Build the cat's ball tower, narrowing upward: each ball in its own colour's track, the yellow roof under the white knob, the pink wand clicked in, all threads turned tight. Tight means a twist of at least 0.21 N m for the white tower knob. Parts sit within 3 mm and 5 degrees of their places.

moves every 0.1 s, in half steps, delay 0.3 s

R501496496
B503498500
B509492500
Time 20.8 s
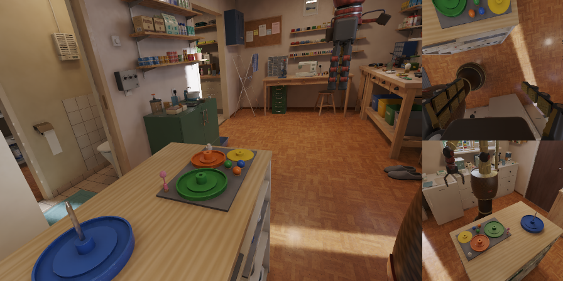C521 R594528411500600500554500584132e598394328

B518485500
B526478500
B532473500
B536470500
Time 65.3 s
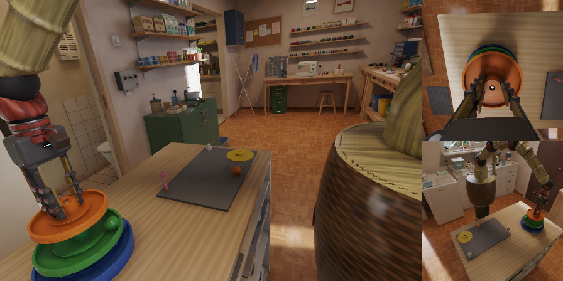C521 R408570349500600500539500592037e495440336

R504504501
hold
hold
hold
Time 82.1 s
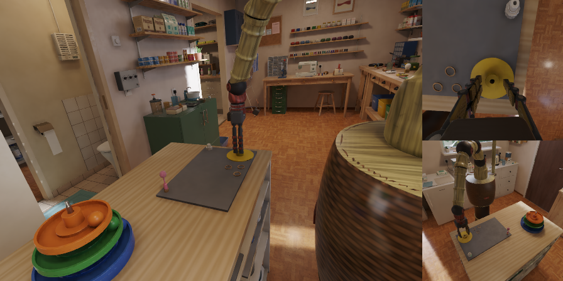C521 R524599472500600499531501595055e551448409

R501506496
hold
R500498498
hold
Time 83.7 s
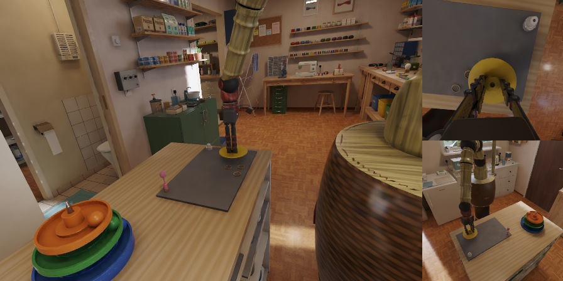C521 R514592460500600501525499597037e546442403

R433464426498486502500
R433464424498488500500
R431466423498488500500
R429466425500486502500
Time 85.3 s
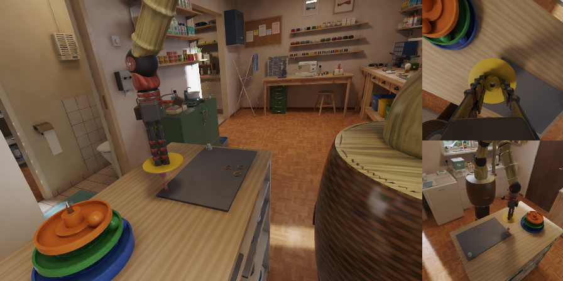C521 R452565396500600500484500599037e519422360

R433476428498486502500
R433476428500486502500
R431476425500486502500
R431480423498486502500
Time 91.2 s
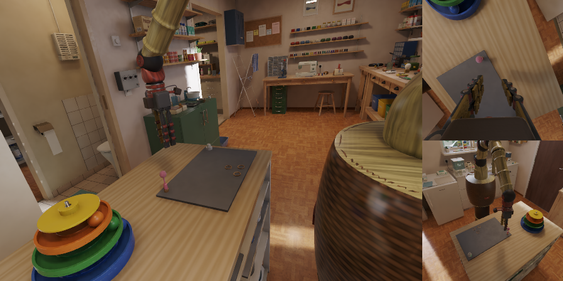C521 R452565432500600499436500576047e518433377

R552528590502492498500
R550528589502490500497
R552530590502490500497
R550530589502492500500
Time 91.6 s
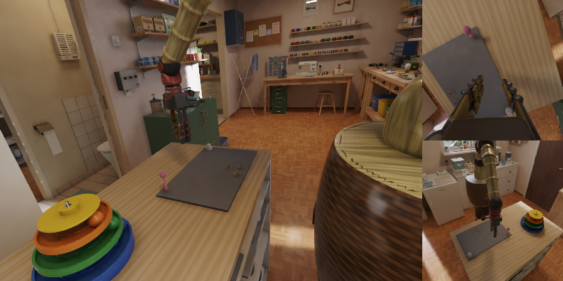C521 R463571453500600499431501572047e522440389

R550532587502492500500
R548532587504492501497
R549536585504492501500
R545536582502494500500
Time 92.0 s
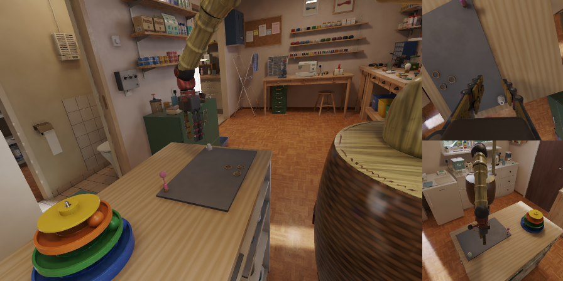C521 R474579473500600499426501567045e527451401

R538536568502494500500
R530534553
R519528528
R508518510
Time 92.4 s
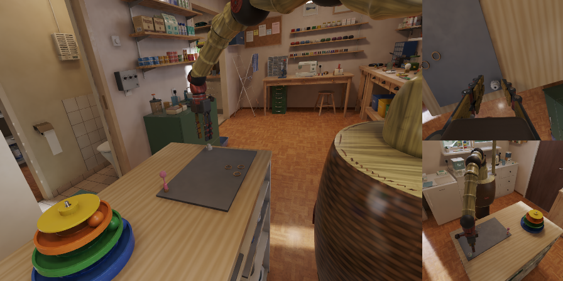C521 R484587492500600499422501563044e532466412

R502508500
hold
R501496496
hold
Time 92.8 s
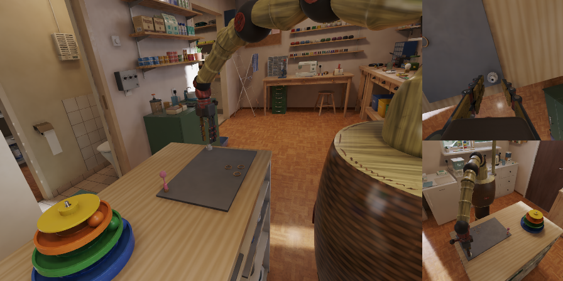C521 R487594499500600499422501562044e534477416

hold
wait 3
R500494492
R498494491
hold
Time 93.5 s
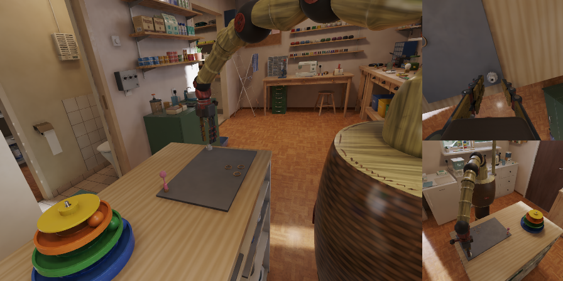C521 R487594499500600500422500562044e535477416

hold
R501498496
R501516494
R500534490
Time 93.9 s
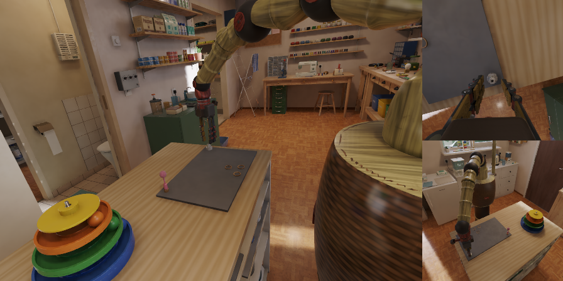C521 R487594498500600500422500562044e534477416

R500536490
R499526494500500500477
R501516496
R503514496
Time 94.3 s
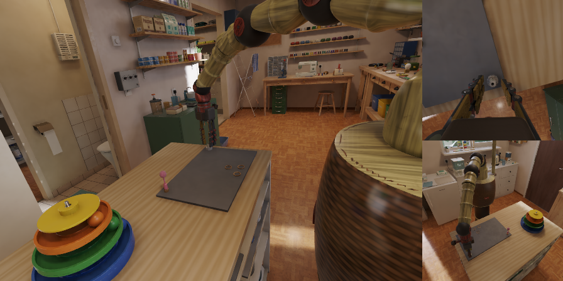C521 R487599497500600500422500562044e534480416

R501504496
R501498496
hold
hold
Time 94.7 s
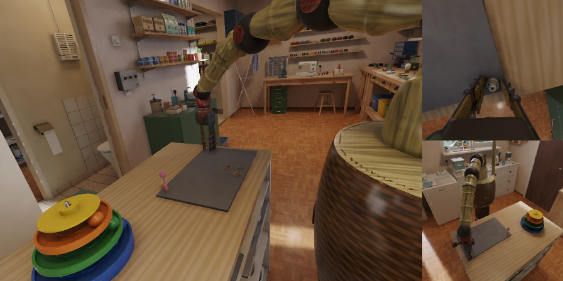C521 R487604497500600499422501562037e533484416

hold
hold
R494470478500498500500
R482446458500494500500
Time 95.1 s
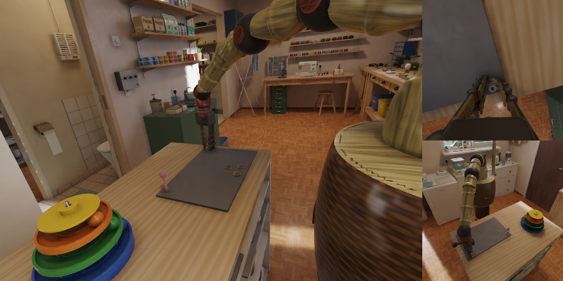C521 R486604497500600500422500562030e533485416

R468434435502482500500
R460444413500472500500
R453450405498468500500
R451456405498466500500
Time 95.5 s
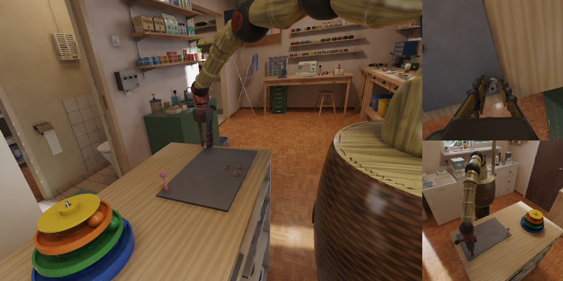C521 R483597492500600500419500559030e532477414

R451460405498466500500
R451462405498466500500
R452462403498464500500
R452462401498464500500
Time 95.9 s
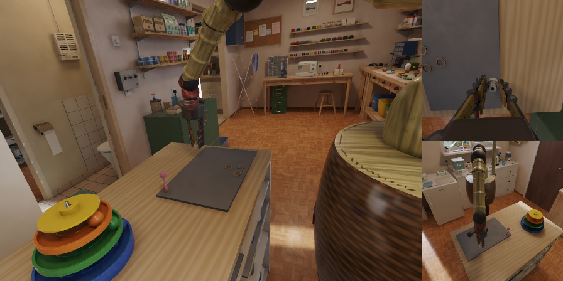C521 R473588472500600501407499538030e527459404

R452464401498466500500
R452464403498466500500
R450466403498464500500
R450468403498464500500
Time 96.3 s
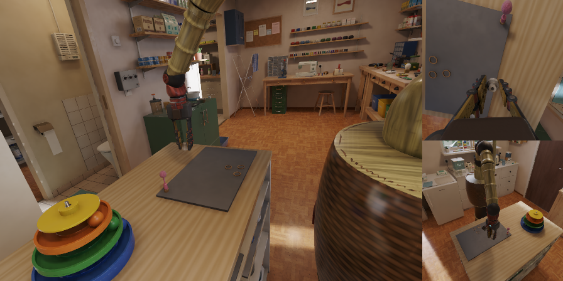C521 R462580451500600500401500512030e522447392

R452468403498464500500
R452468403498466500500
R452468403498466502500
R452470403500464502500
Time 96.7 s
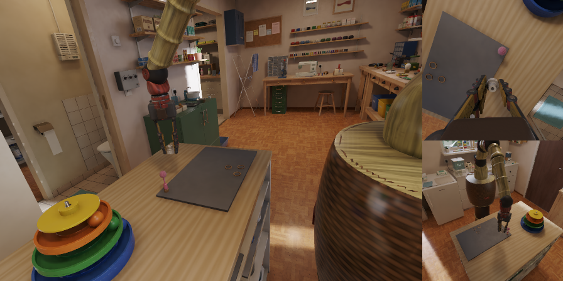C521 R451574430500600500401500485030e517439380

R452472403500464500500
R451472405498466500500
R453472405498466500500
R453472405498464502500
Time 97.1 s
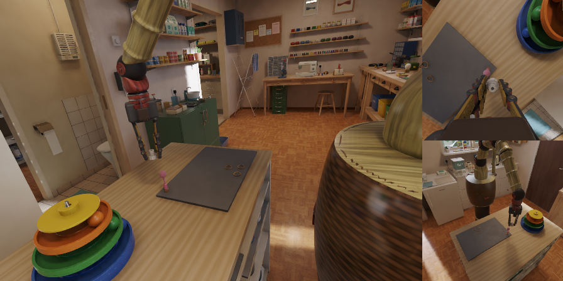C521 R440568409500600501409500459030e512433368

R454474403498464502500
R452474403498464500500
R452476403498464500500
R451478405498464502500
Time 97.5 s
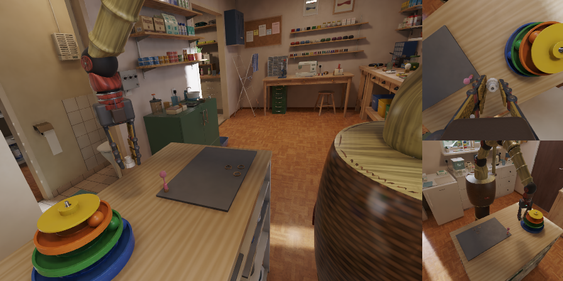C521 R429563387500600500423500436030e508430356

R453480405500466502500
R455482408500466502500
R459488417498472502500
R468496433498480500500
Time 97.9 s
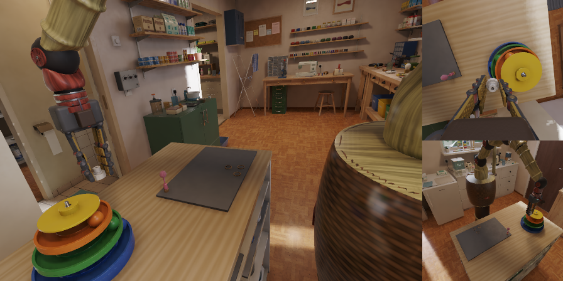C521 R418558366500600500443500418030e503430345

R482506458498488500500
R492512480
R499508496
hold
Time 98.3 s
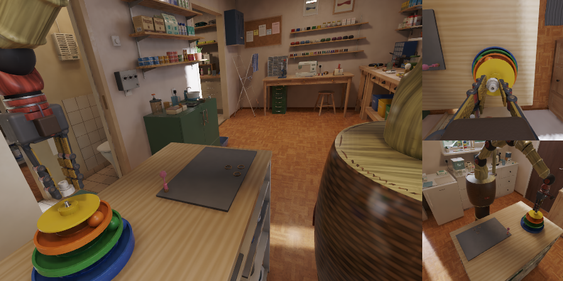C521 R409557349501600500459501409030e499433336

Re488504500
hold
hold
hold
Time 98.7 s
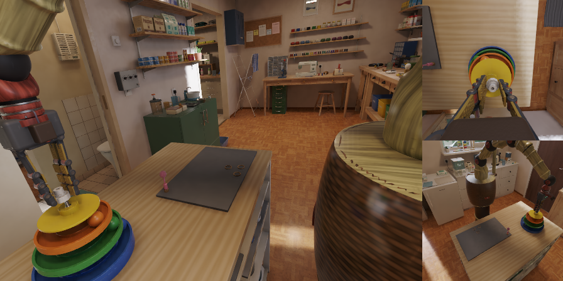C521 R408559348501600500460500408030e497434335

hold
hold
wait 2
R506502503
R507508505
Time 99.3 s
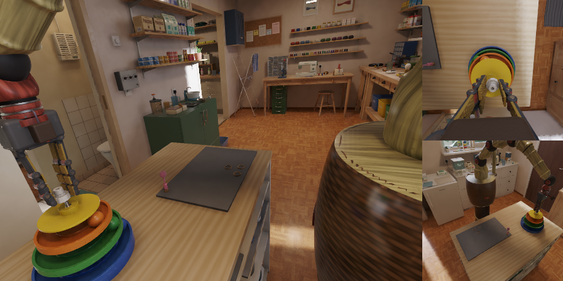C521 R408559347500600500460500408030e497434335

R505510505
R504510503
R504510501
R504512499
R504512499
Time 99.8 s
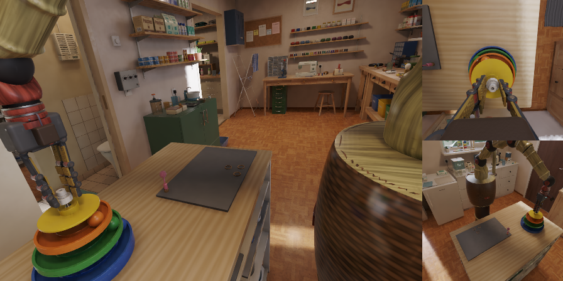C521 R408561348501600500460500408030e497435335

R504512499500500500500
hold
hold
R502500498500546502500
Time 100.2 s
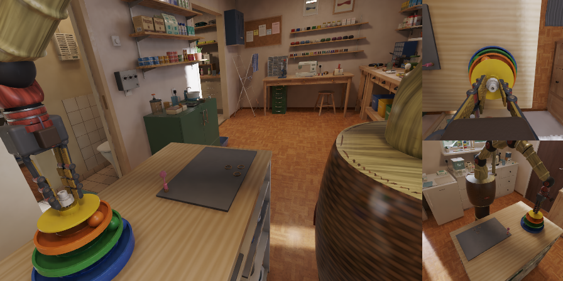C521 R409563348501600500460500408030e496436335

R500500498500592502500
R500500498500610500500
R500500498500612500500
R500500500500612500500
